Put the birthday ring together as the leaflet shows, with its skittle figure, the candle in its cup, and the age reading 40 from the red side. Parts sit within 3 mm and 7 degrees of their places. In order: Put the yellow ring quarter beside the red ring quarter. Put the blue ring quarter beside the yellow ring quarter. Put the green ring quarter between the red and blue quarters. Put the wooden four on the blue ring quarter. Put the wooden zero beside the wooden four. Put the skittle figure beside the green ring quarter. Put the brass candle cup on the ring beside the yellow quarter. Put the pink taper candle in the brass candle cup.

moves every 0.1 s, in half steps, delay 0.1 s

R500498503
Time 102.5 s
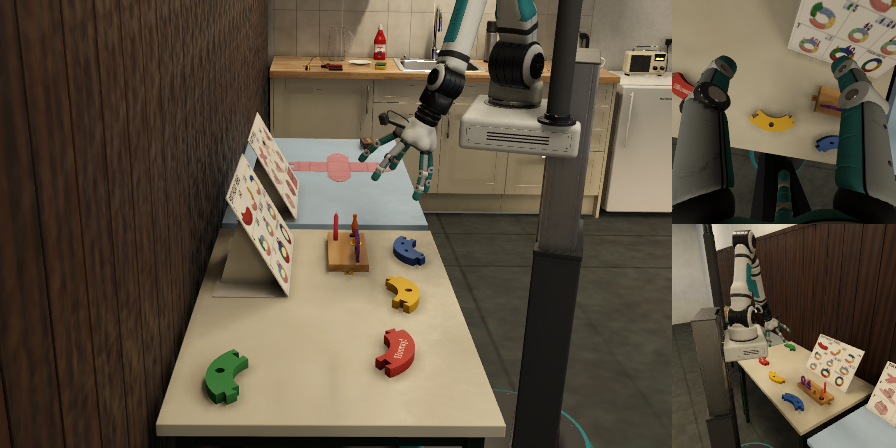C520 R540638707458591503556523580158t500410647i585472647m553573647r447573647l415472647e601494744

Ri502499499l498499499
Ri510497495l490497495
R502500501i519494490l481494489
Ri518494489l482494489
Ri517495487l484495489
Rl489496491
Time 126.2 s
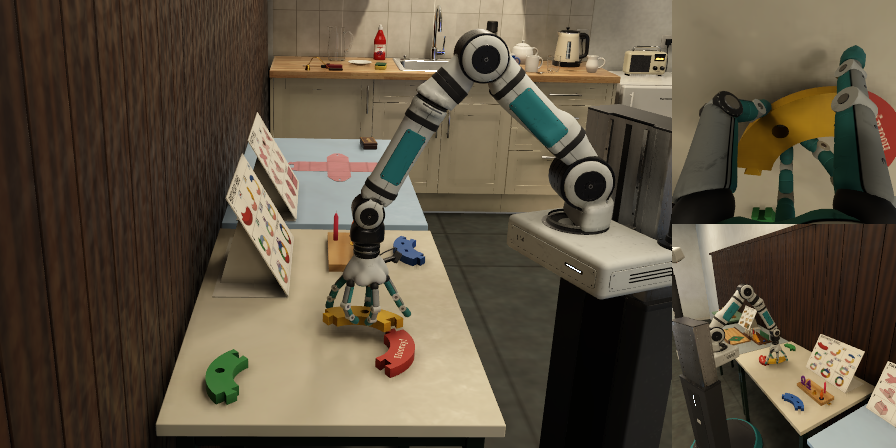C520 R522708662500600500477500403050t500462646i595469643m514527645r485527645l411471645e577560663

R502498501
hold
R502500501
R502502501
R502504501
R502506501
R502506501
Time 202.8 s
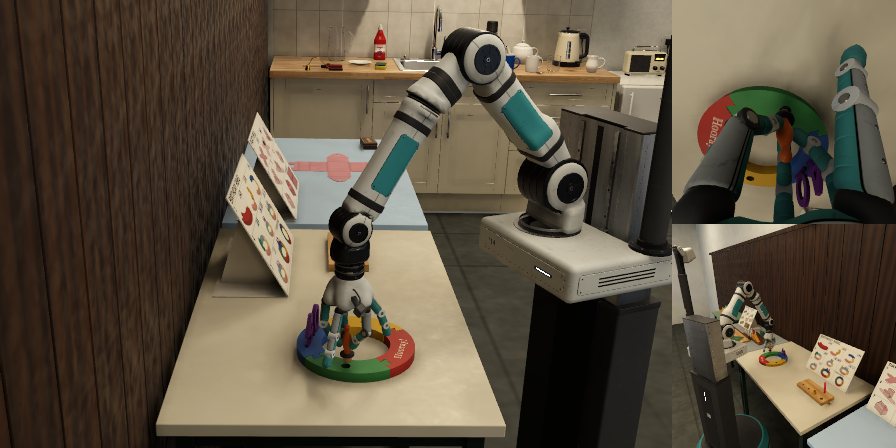C520 R511700613500600500427500568014t500486645i595469643m509513645r491513645l410471644e569557638

hold
hold
R500498503
R501498506
R500498507m490487490r510487490l501500501
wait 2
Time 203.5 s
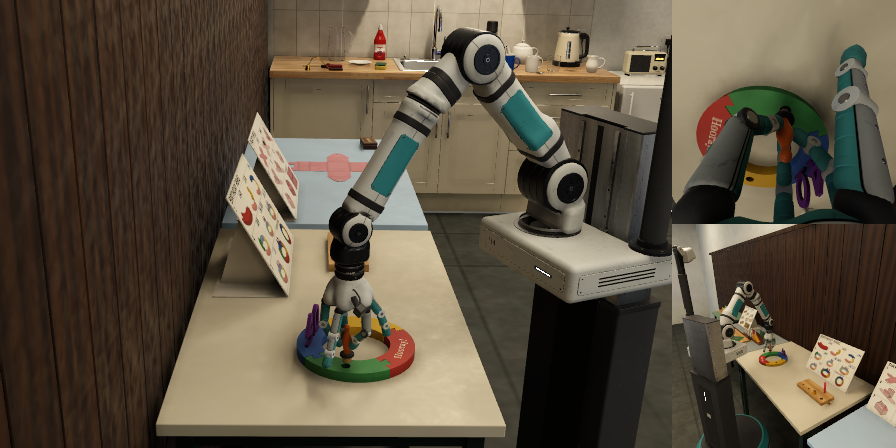C520 R511700614500600500427500568014t500486645i595469643m509513645r491513645l410471645e568557638

hold
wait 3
R503506500500500503500
R501512498501500506500
R501512498
R500508500
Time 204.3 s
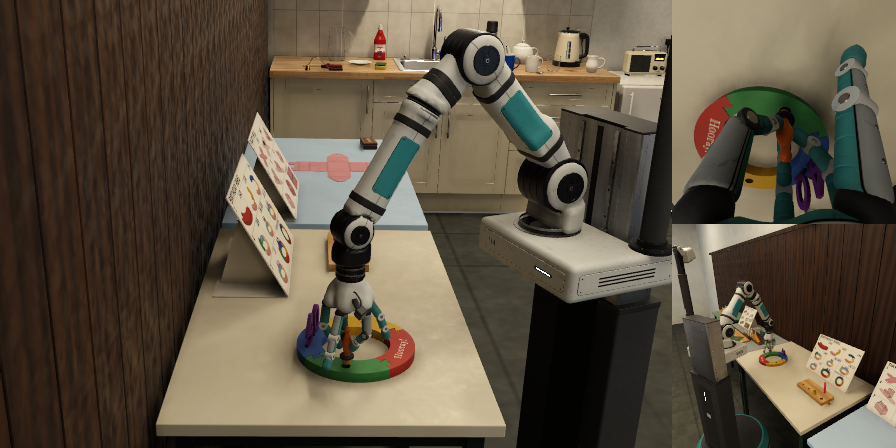C520 R511702613498600500427499568014t500486645i595469643m509513645r491513645l411471645e568557638

R500506503502502501500
R500506503
R500504503500500500500
hold
hold
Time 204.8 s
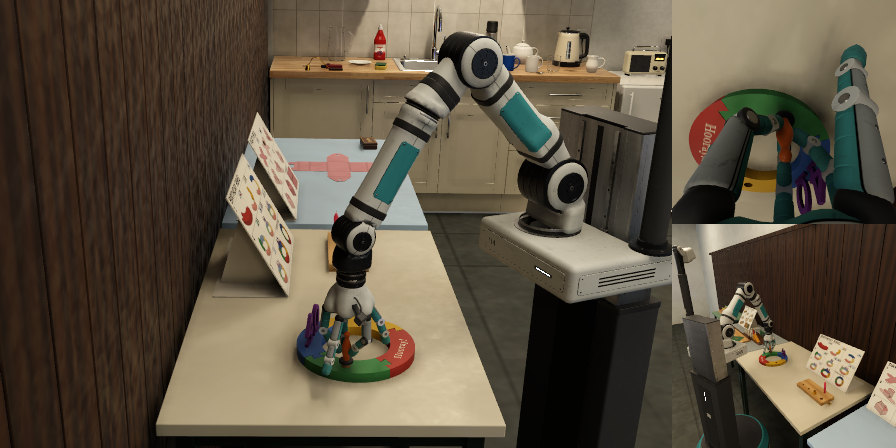C520 R510704613498600501427497569014t500486645i595469643m509513645r491513645l411471645e567559637

hold
R502506501
R502514501
R500514503
R500510503
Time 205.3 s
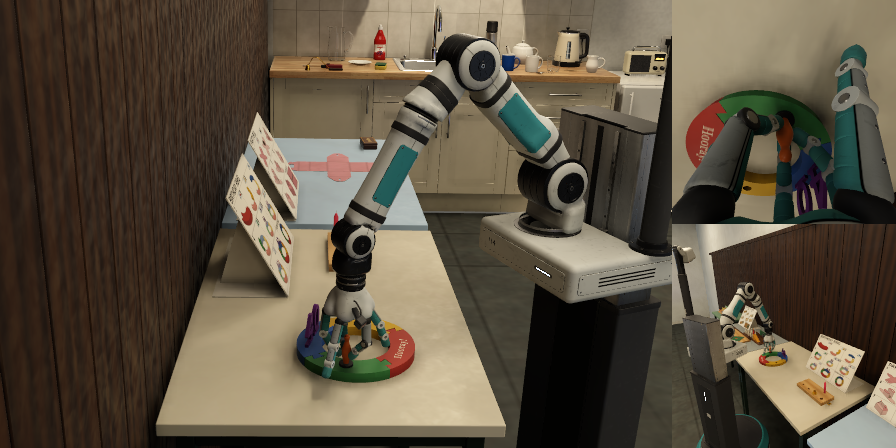C520 R510706613498600501427498569014t500486645i595469643m509513645r491513645l411471645e566560636

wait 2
Rt500512493i503499498m492490494r507490494
R503500502t500504498i501500499m497497498r502496498
Rt500499500i501500500m501500500r500501500
hold
Rt500499500i502499499m500500499r500500499
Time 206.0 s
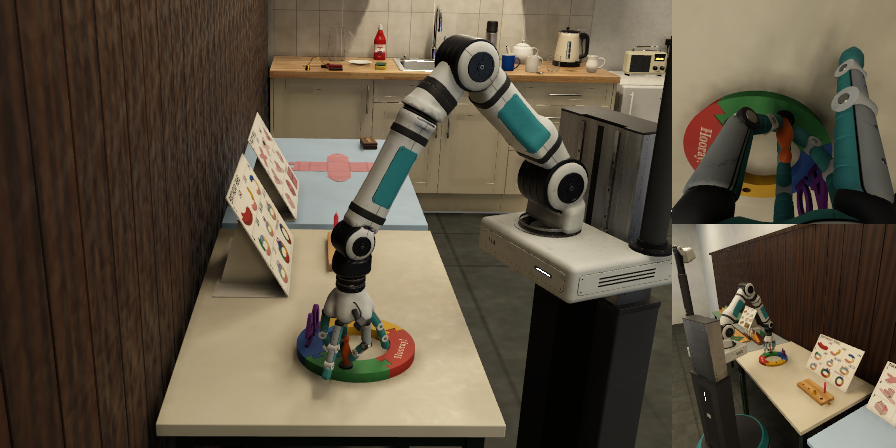C520 R510707613498600501427498569017t500485645i594470644m510514645r490514645l411471645e565560636

R502494501m500501500r499500500
R500474503t500496500i503499498m502503500r498503500l496499498
R501450506t500490500i507498495m505507501r495507501l489497494
R502424521499500502500t500487501i509497494m507510501r493510501l484495490
R503414544i512496490l484495489
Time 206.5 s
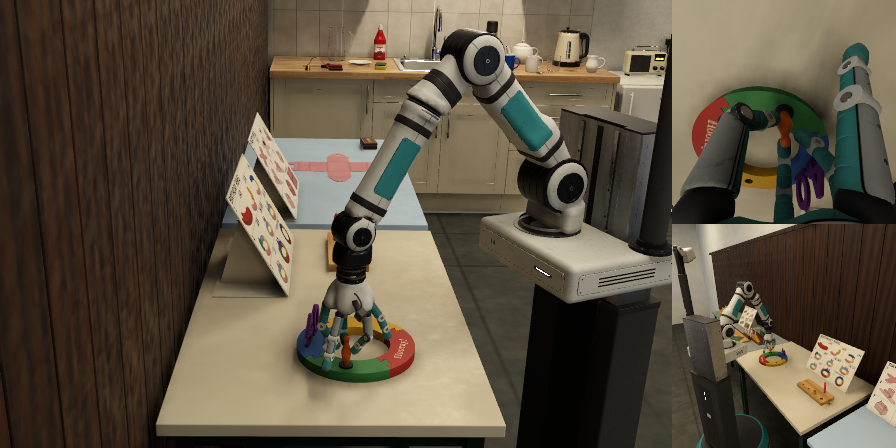C520 R510700614497600501427497569029t500477645i598468641m513519645r487518646l404469642e568557637

R505432587498498506500i508497493m503504501
R507460622498496510500i507498494l492497493
R511480642499496516500i507498494
R512486643501496520500
R512490643504494522500
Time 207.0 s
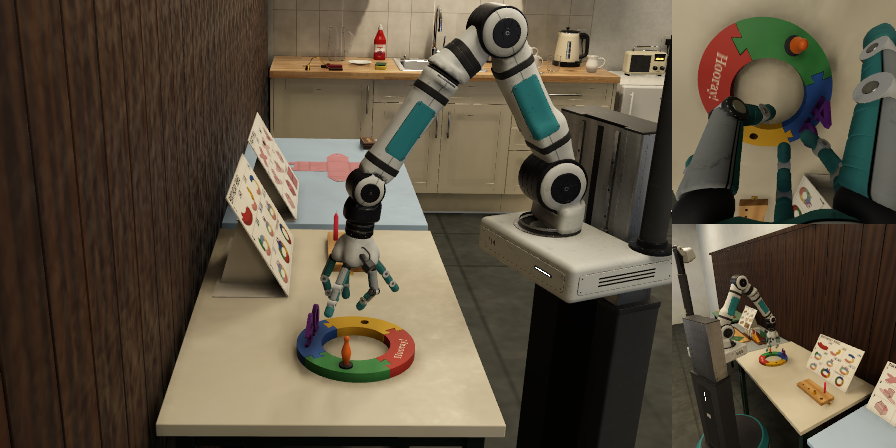C520 R512687641488599499426492567044t500470646i610464631m517524646r482524646l389464630e582546652

R511492642507494522500l499500499
R511494642511496520500
R511494642513496516500
R510494643515494510500
R508496645517494504500
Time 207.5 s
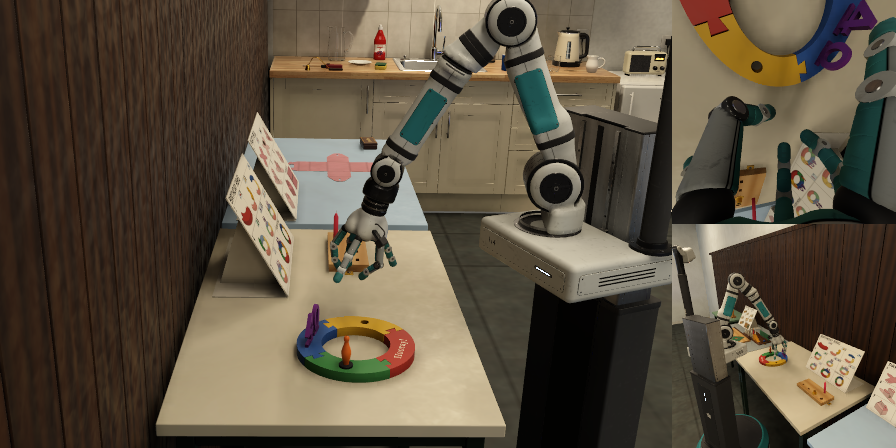C520 R515685679471596504426475562044t500470646i612464629m517524646r482524646l387463629e591542664

R508498645516496501500
R510498643516496499500
R510498643515496496500
R508500645513496495500
R508502645511496491500
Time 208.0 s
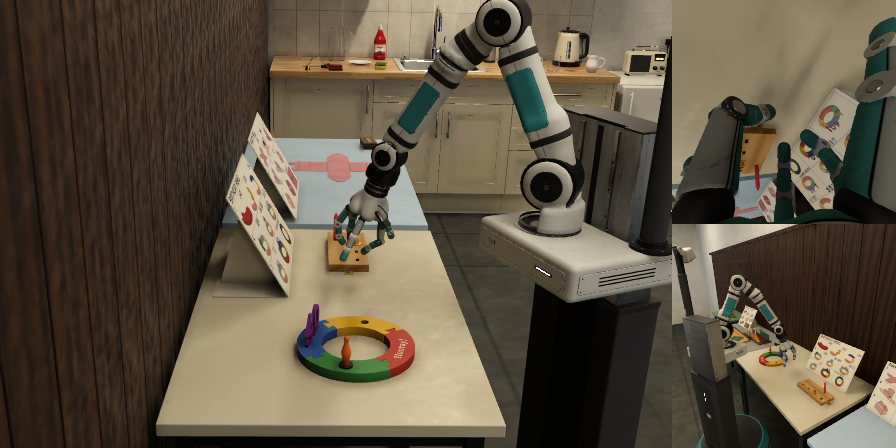C520 R517684716471595515422468554044t500470646i612464629m517524646r482524646l387463629e590544676

R508506645506496485500
R507512644499496480500
R504520644493496478500
R501522642487494476500
R501522642486496475500
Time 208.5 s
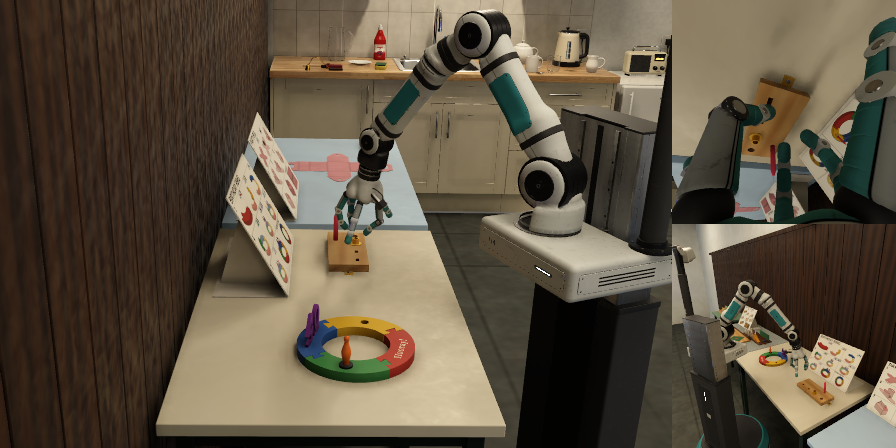C520 R520687755485598512416481551044t500470646i612464629m517524646r482524646l387463629e583553694

R501526635487496481500
R503532624489496485500
R505538598492498490500
R502542570496500495500
R500540534
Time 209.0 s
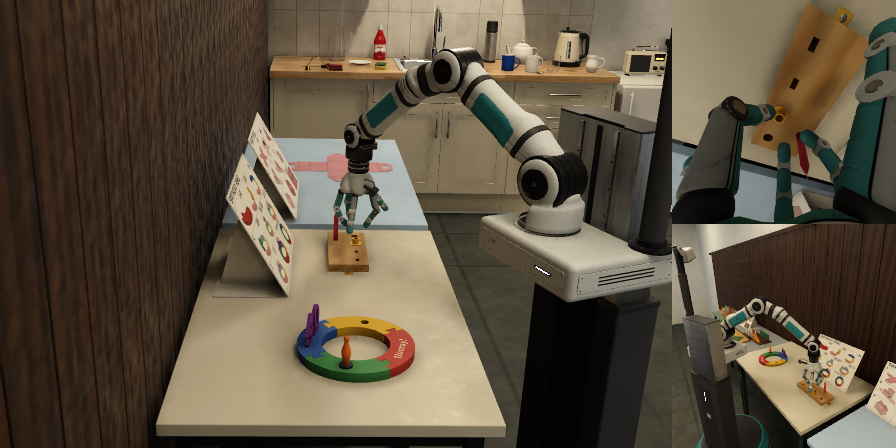C520 R521696786500600500413500549044t500470646i612464629m517524646r482524646l387463629e575576718

R500532510
R500516500
R501504498
hold
hold
hold
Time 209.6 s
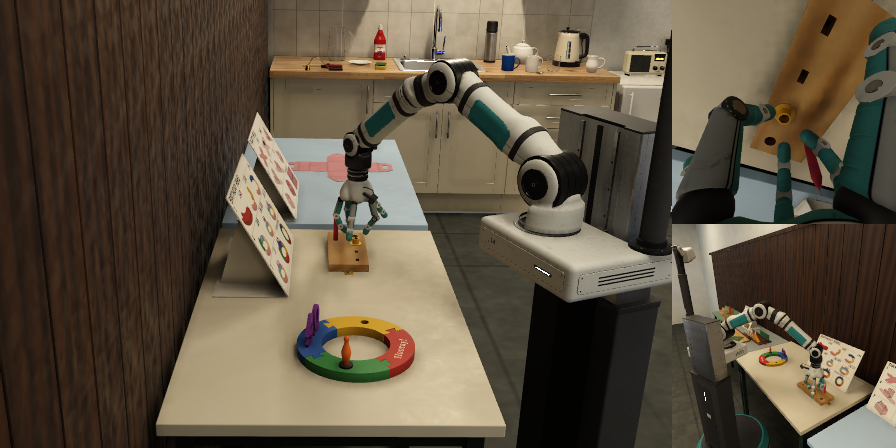C520 R521702789500600500413500549044t500470646i612464629m517524646r482524646l387463629e573583722

hold
R502498494
hold
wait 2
R501516498t500501500m500499500r500499500
R501534498500498500500t500504500m498496500r502497500
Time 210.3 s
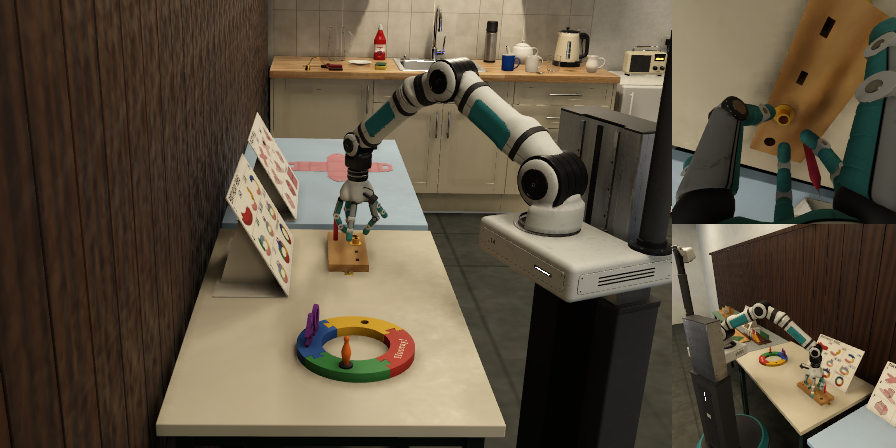C520 R521702789500600500413500549044t500470646i612464629m517524646r482524646l387463629e573583721

R501536498
R501524498t500504500m497496500r503497500
R501510498t500504500m497497500r503497500
Rt500501500m499499500r501499500
R501498498t500508497i497501503m495494497r504494497l503501503
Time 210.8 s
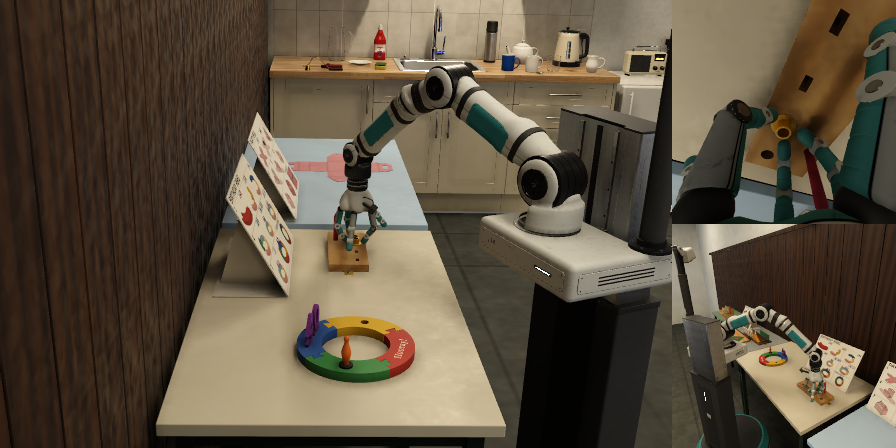C520 R521709788500600500412500548034t500475646i612464629m515520647r485521646l387463629e572587723

Rt500501500i501500500m499499500r501498500l499500500
Rt500504499i499500501m498497499r502497499l502500501
Rt500499502i501499499m500500502r499501502l499500499
Rt500502501m498498501r501498501
Rt500502501m498497501r502498501
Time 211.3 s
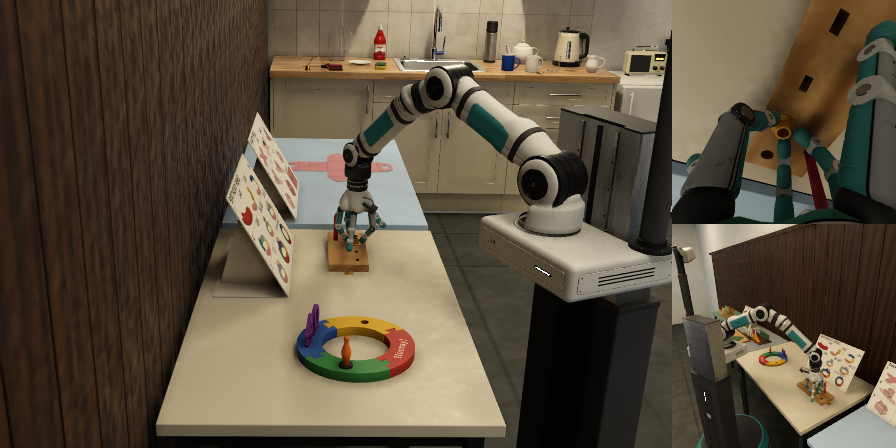C520 R521709788500600500412500548025t500480645i611464631m512517646r487518646l390464632e572587723

Rt500504500m497496500r503496500l497499497
Rt500504500m497495500r503496500
Rt500504500m497495500r503496500
Rm497495499r503495499
R503500500t500507496i499501501m496494496r504494496l499499499
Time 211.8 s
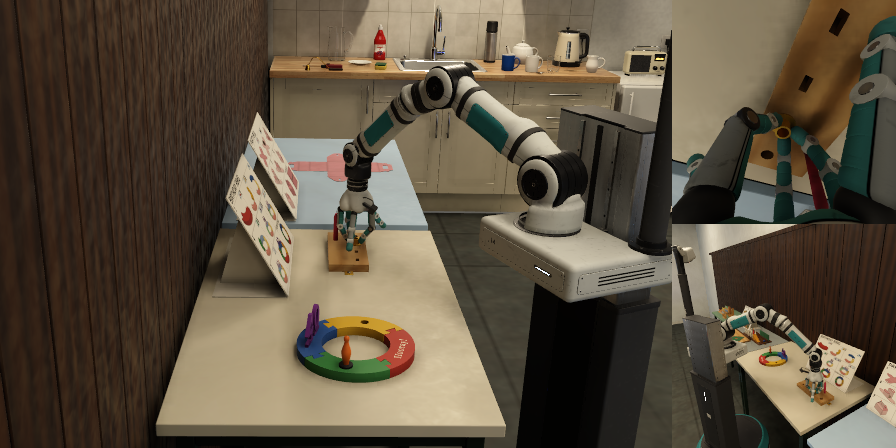C520 R521709788500600500412500548017t500484647i613463629m509512648r490514647l390464632e572587723

Rt500515491i496502503m491489491r508489492l501500501
Rt500521486i494502506m488485487r511485488l504501504
Rt500519487i494502505l507502506
R501496498i494502505m489486489l507502506
R501484498i494502505l506502505
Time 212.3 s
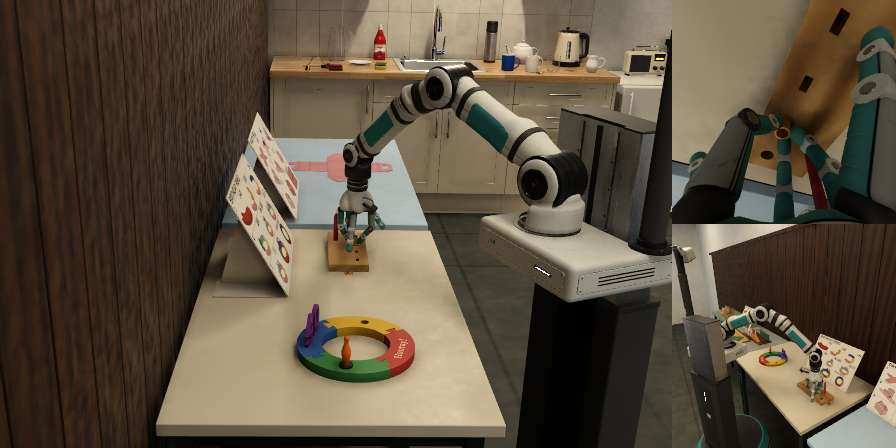C520 R521710788500600500412500548013t500485646i607465634m508510646r491513646l393465635e572587723

R501470498i494502504
R503456492i494502504m489487489l503501502
R502450480
R501448442500502500500i494502503
R502452403
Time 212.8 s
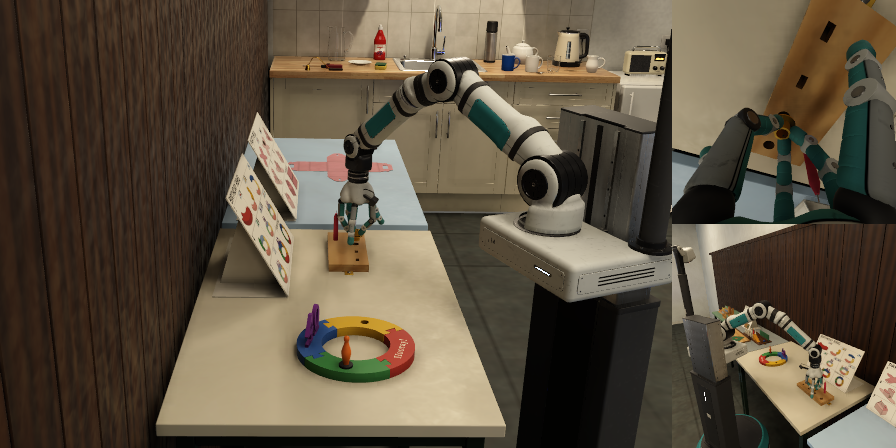C520 R521702787500600500413500548013t500486645i598468640m508511646r491513646l402468641e573581720

R501462376i495502503r510484489
R502472365498502499500i495502503
R504478359498504499500
R504482359
R502488357498502499500
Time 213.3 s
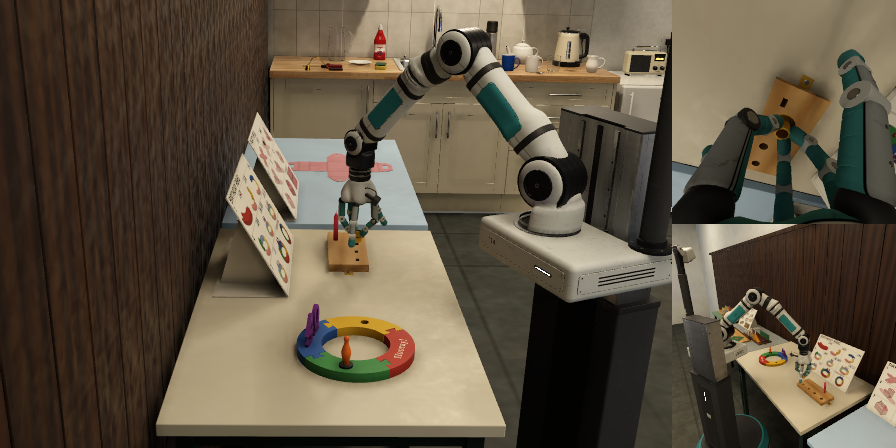C520 R521693755500600500414500550013t500486645i591471645m508511646r490513646l403468642e576562703

R499492358498502499500
R502498357499504502500
R505502357
R505502357498502499500
R504502359498502499500
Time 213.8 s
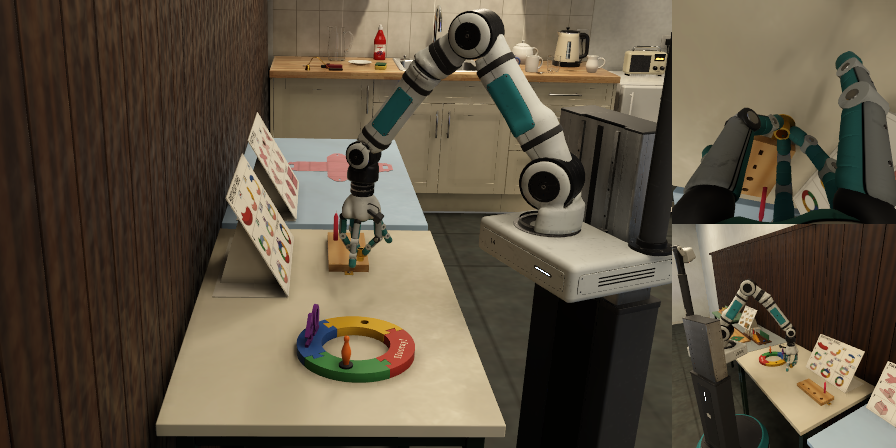C520 R521691717500600501415499553013t500486645i590471645m507511646r490513646l403468642e579551684

R505506360497502500500
R505510360497502500500
R505514364
R505520374498502499500
R505530399m490487490r511484488
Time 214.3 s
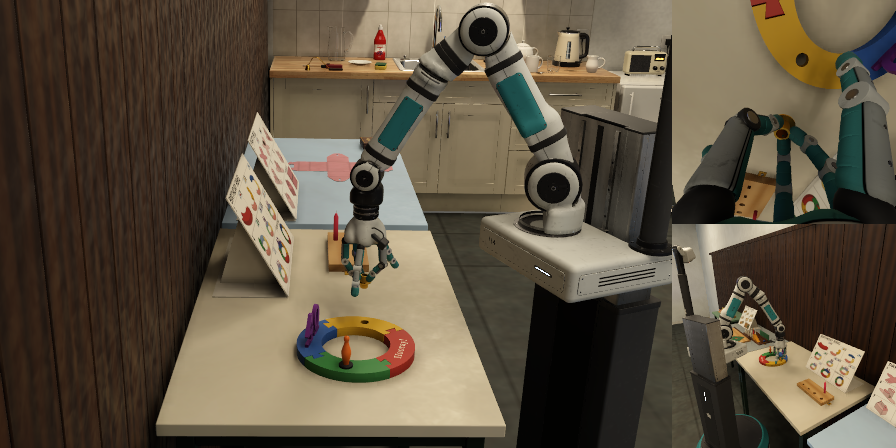C520 R522694680500600501416500554013t500486645i590471645m507511646r490513646l403468642e579548668

R503536426
R500536461
R501532488
R502518501
R500504503
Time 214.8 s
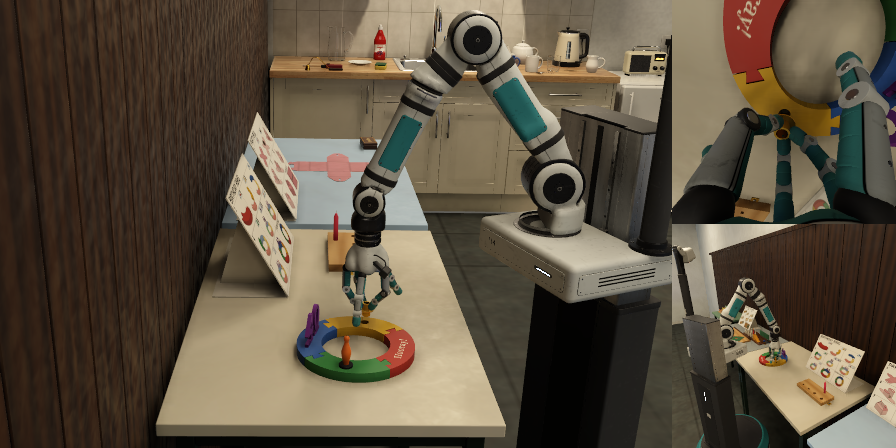C520 R522703663501600501416500555013t500486645i590471645m507511646r490513646l403468642e572551662

R500498503499500502500
hold
hold
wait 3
Rm490488491
R500500503
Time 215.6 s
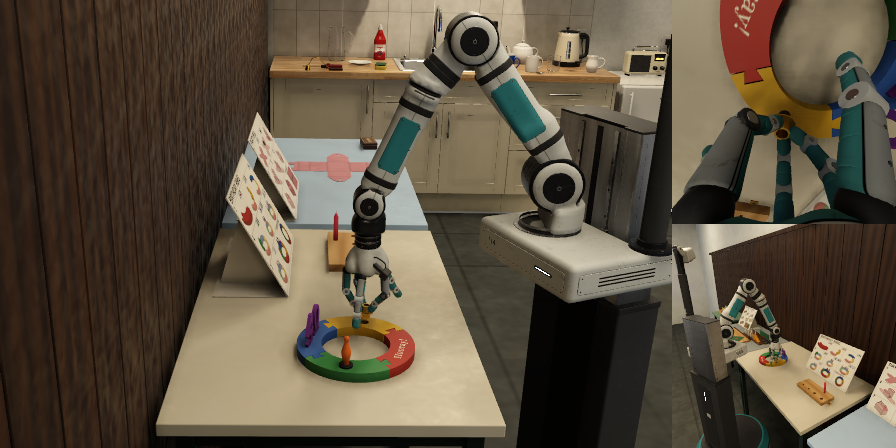C520 R522703664500600500416500555013t500486645i590471645m507511646r490513646l403468642e571552662

hold
hold
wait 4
R500504500503502500500
R498510499
R498512499501500498500
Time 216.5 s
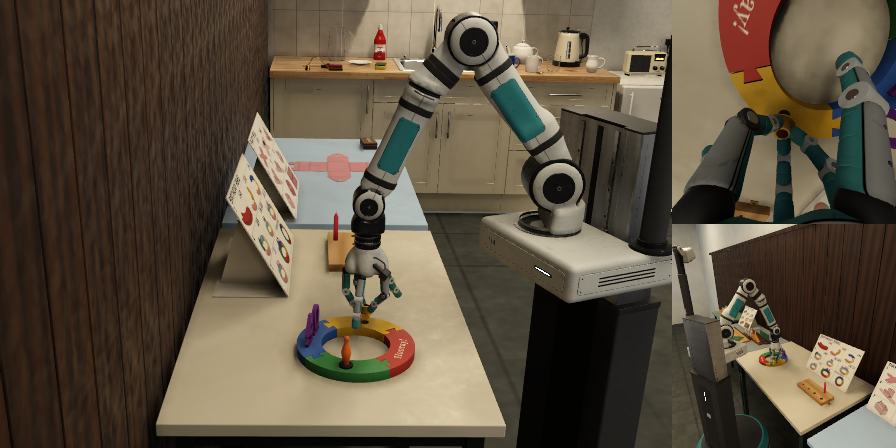C520 R522704664500600501417500555013t500486645i590471645m507511646r490513646l403468642e571552662

R500508500
R502506501
R502508501
Rt499518489r512484487
hold
